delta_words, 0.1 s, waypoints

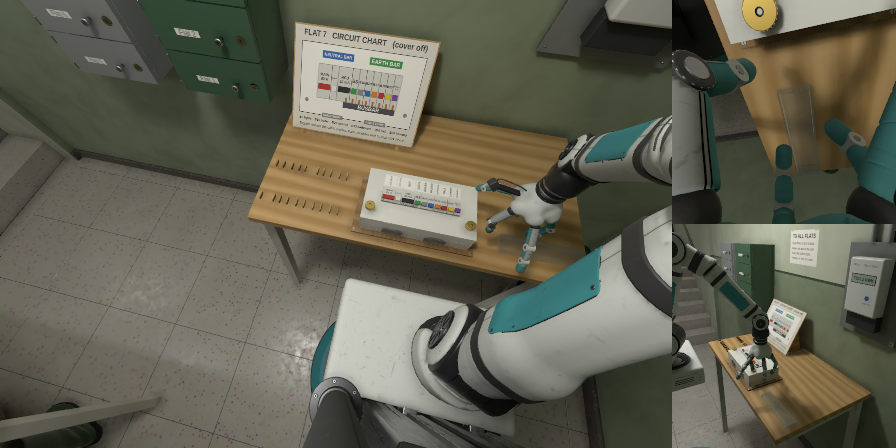R 433 638 313, 0 100 0, 98 1 20, 82, tips 0 -49 147, 110 -36 130, 29 39 146, -29 40 146, -112 -36 129. Base. Camera 760, 0 90 44, 100 0 0

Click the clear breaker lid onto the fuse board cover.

R right 70 down 10 near 10 ccw 32 open 1i501499499m501500500r500500500l501500500 B500500500
